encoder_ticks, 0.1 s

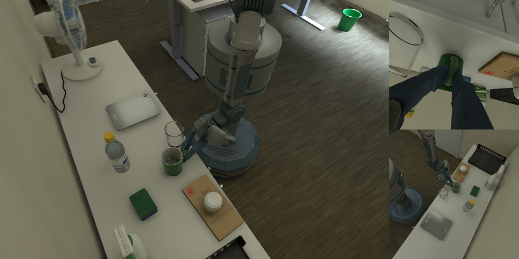R joints -1 57 120 48 -46 -2, 583 -120 67, 52 -52 -67, 71 71 0, 13. Torso joints 226. Camera 1044 10 862, -59 -13 -80, -24 97 2
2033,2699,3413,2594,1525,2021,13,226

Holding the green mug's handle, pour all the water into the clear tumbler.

2028,2689,3419,2604,1528,2015,0,226
